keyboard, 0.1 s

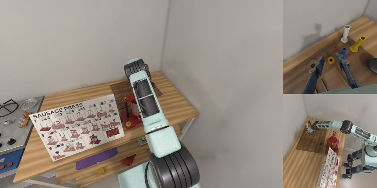R -46 642 873, -2 82 57, 100 0 4, 47. Base. Camera 710, 0 70 71, 100 0 0

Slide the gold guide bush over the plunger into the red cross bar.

> f5
